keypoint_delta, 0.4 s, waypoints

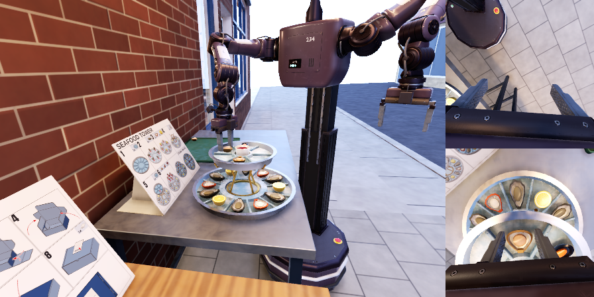R -3 298 891, 0 100 0, 67 0 74, 51. L 588 205 747, 0 100 0, 70 0 -72, 110. Base. Camera 482, -2 33 95, 100 5 0

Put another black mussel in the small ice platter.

R499494501498499496504499502 L500500500500500500500500500 B500500500
